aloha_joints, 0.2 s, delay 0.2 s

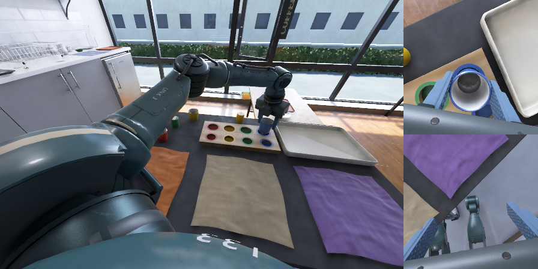R joints 113 49 -85 118 114 -102 72, 358 -178 979, 0 0 -100, 0 -100 0, 110. L joints 103 22 -112 57 102 -69 28, 655 188 847, 25 -1 -97, -8 -100 -1, 55. Torso joints 253. Base. Head 43 39. Camera 92 58 1192, 57 53 -63, 68 -73 0
[1.789, 0.388, -1.963, 0.995, 1.786, -1.210, 0.490, 0.50, 1.972, 0.854, -1.481, 2.051, 1.994, -1.787, 1.256, 1.00, 0.253, 0.000, 0.000, 0.000, 0.751, 0.686]

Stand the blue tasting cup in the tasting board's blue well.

[1.784, 0.390, -1.962, 0.997, 1.782, -1.205, 0.491, 0.48, 1.972, 0.854, -1.481, 2.051, 1.994, -1.787, 1.256, 1.00, 0.253, 0.000, 0.000, 0.000, 0.751, 0.686]
